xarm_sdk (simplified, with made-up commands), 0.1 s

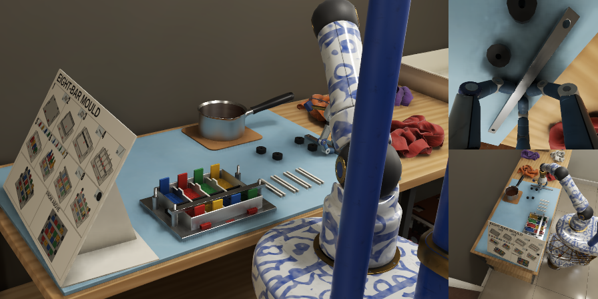R 474 -362 10, 0 -2 -100, 0 -100 2, 19, tips 0 -22 132, 11 7 133, -14 8 133. Base. Camera -595 789 701, 74 -53 -41, -57 -82 4
arm.set_servo_cartesian([474.1, -362.4, 9.6, 179.1, 0.0, 0.0])
arm.set_gripper_position(112)
arm.move_thumb(0.0, -22.4, 132.4)
arm.move_index(11.3, 7.3, 132.9)
arm.move_middle(-14.1, 8.1, 132.8)
base.move(0.0, 0.0, 0.0)

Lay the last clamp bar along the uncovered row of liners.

arm.set_servo_cartesian([473.6, -361.8, 7.9, 179.1, 0.1, 0.0])
arm.set_gripper_position(96)
arm.move_thumb(0.0, -23.0, 132.6)
arm.move_index(6.9, 4.1, 132.9)
arm.move_middle(-15.0, 8.1, 132.8)
base.move(0.0, -0.1, 0.0)
